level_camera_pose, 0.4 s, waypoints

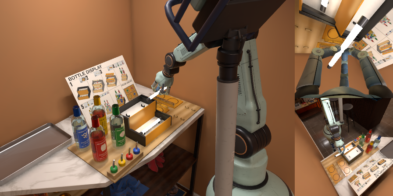R 50 620 1125, -29 86 41, -70 -49 53, 6, tips 0 -17 145, 3 6 145, -7 6 144. Base. Camera 806, 0 51 86, 100 1 0
R512655531471586541430451553006t500500500i500500500m500500500 B500500500

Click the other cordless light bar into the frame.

R494657524483596522425473560035t500531479i468476462m532480467
